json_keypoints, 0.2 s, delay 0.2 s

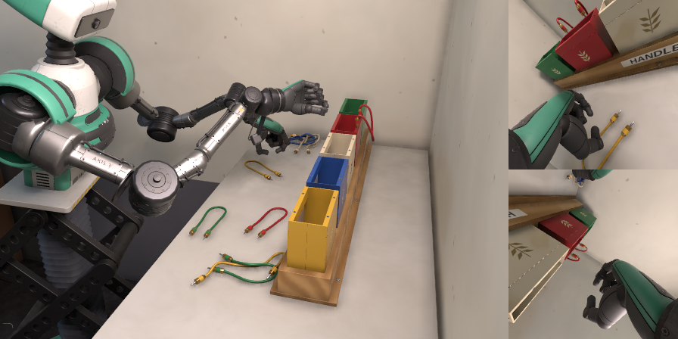R 680 117 264, 99 -10 -11, 10 99 0, 11, tips 18 29 106, 18 65 108, 6 44 74, -10 40 66, -22 39 59. L 524 274 61, 1 6 -100, -93 -38 -3, 11, tips 17 -29 106, 18 -65 107, 7 -43 74, -10 -40 66, -21 -39 60. Base. Camera 588 -1080 641, -8 90 -42, 100 8 -1
{"right": {"points": [561.1, 129.5, 277.3, 678.1, 102.0, 263.6, 681.3, 132.4, 263.7], "thumb": [17.7, 29.0, 106.1], "index": [17.9, 65.4, 108.4], "middle": [6.3, 43.6, 73.8], "ring": [-9.5, 40.2, 65.8], "little": [-21.5, 38.6, 59.1]}, "left": {"points": [523.7, 267.5, 181.0, 510.2, 268.7, 60.8, 538.4, 280.3, 61.6], "thumb": [17.5, -28.5, 106.1], "index": [17.9, -65.1, 107.4], "middle": [6.6, -43.1, 73.9], "ring": [-10.0, -39.8, 65.8], "little": [-21.2, -38.7, 60.0]}, "base": [0.0, 0.0, 0.000]}

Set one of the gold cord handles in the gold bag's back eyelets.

{"right": {"points": [561.1, 129.5, 277.3, 678.1, 102.0, 263.6, 681.2, 132.5, 263.7], "thumb": [17.7, 28.9, 106.0], "index": [17.9, 65.5, 108.3], "middle": [6.3, 43.7, 73.8], "ring": [-9.6, 40.1, 65.4], "little": [-21.2, 38.9, 58.4]}, "left": {"points": [529.9, 278.8, 162.4, 508.7, 267.5, 43.8, 536.1, 282.0, 41.6], "thumb": [17.5, -29.0, 106.5], "middle": [6.6, -43.4, 73.5], "ring": [-10.1, -40.3, 65.2], "little": [-20.9, -38.7, 60.0]}, "base": [0.0, -0.1, 0.000]}
